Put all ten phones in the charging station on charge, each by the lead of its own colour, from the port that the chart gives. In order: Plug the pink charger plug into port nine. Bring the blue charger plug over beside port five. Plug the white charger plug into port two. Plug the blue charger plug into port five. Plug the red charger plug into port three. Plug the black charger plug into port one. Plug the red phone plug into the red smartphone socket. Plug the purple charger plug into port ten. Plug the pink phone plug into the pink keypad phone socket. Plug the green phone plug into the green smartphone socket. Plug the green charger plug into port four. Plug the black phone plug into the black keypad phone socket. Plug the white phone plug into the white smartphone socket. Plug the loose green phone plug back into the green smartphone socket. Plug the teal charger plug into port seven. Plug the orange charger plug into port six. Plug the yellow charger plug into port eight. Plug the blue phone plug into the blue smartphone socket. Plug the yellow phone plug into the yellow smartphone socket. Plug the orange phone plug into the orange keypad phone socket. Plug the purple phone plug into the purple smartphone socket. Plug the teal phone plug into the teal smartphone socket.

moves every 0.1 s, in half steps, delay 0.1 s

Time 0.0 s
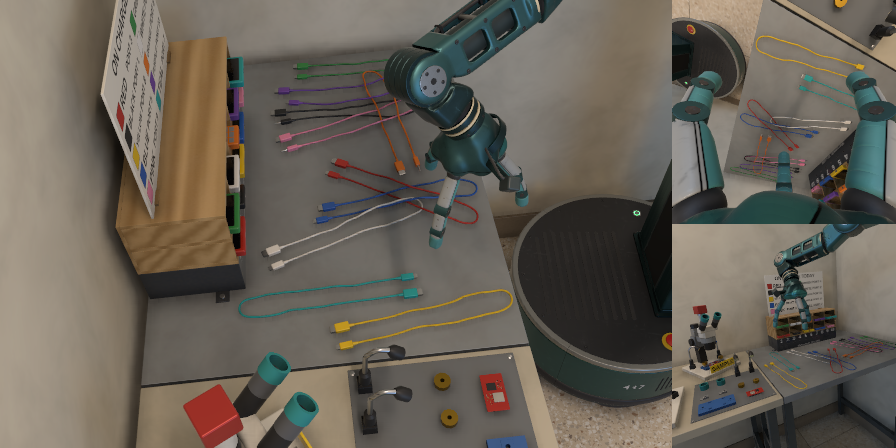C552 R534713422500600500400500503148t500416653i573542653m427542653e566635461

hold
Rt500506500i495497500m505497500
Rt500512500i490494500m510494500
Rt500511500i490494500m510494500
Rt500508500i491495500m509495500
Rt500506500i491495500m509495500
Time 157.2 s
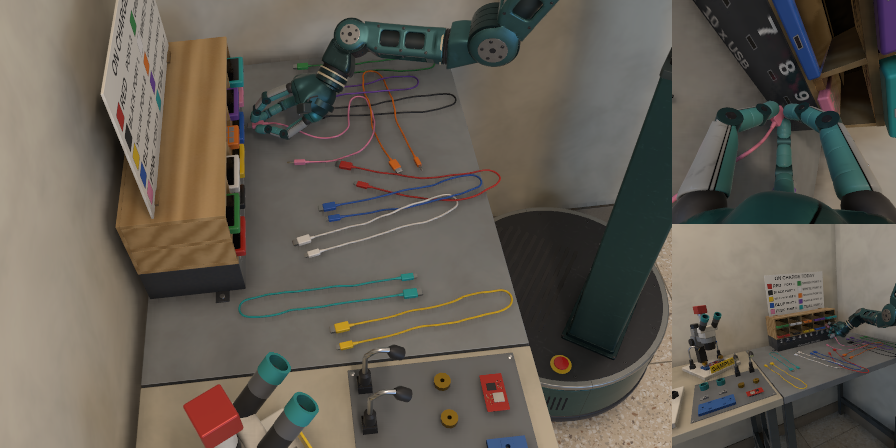C552 R447758515409541491471454584010t500484653i507504652m486508654e558717521

hold
hold
hold
hold
hold
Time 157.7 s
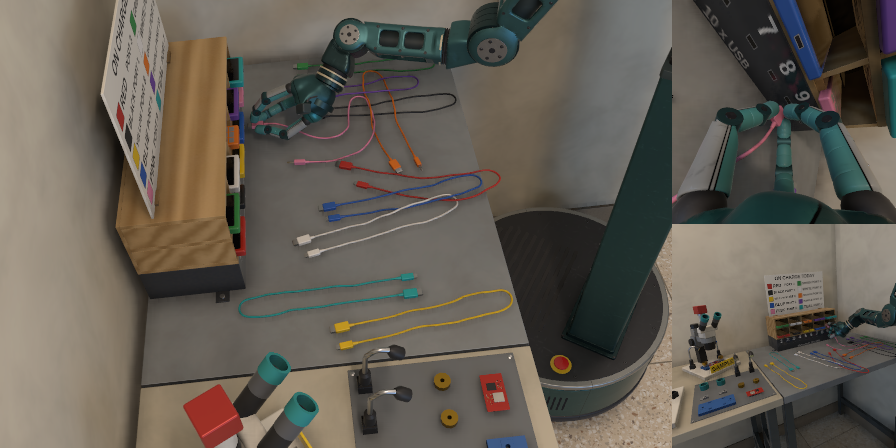C552 R447758515409541491471454584010t500484653i507504652m486508654e558717521

Rt500499500m506496498
Rm509495495
hold
Rt500504498
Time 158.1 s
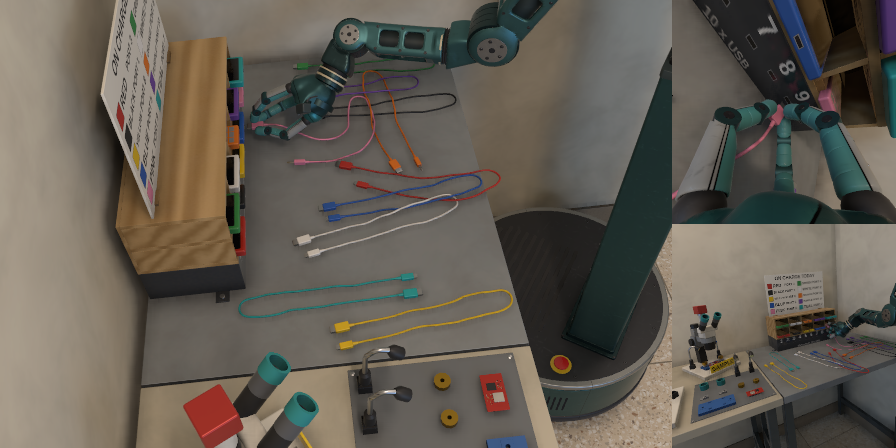C552 R447758515409541491471454584011t500480654i507504652m489507653e558717521

Rt500508497m507496497
Rt500512496m507496497
Rt500513495
hold
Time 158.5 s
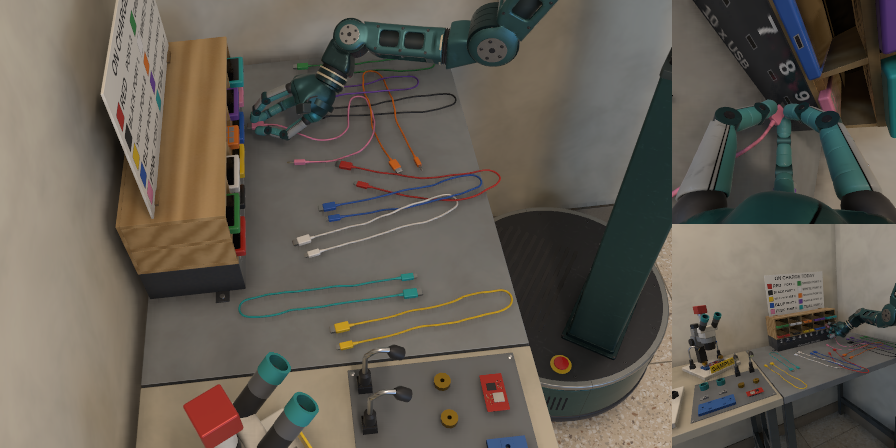C552 R447758515409541491471454584010t500483653i507504652m487507654e558717521

hold
Rt500501499
hold
hold
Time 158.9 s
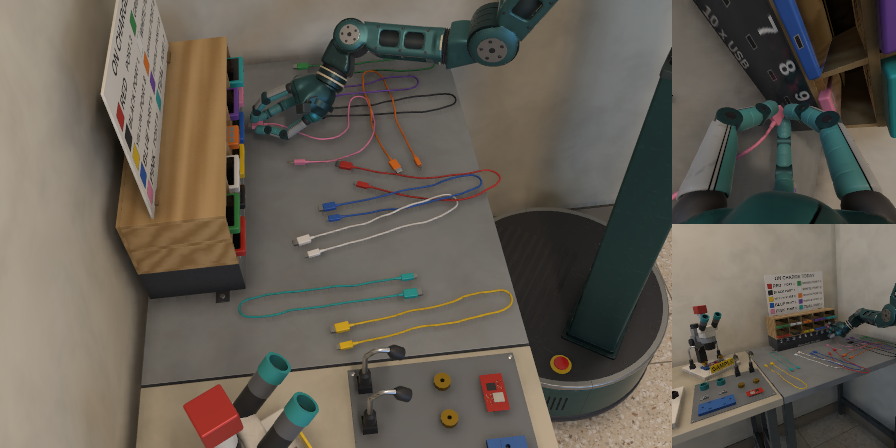C552 R447758515409541491471454584011t500481653i507504652m488507653e558717521

Rt500506497
Rt500509496
Rt500513495
hold
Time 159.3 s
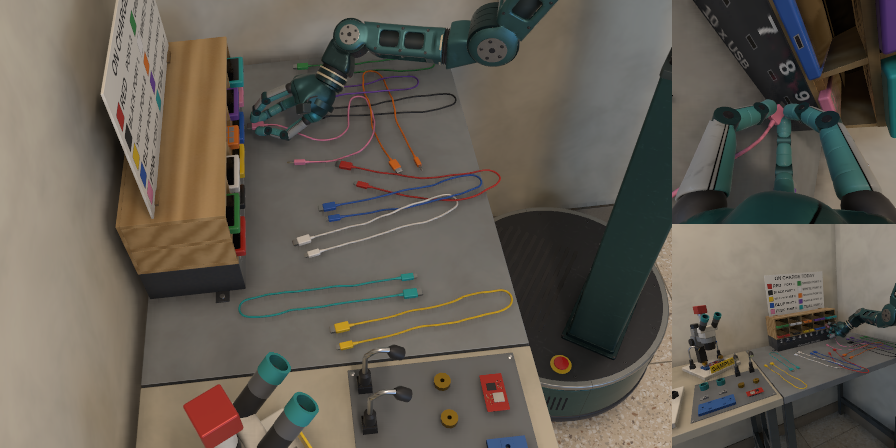C552 R447758515409541491471454584010t500482653i507504652m488507653e558717521

hold
hold
hold
hold
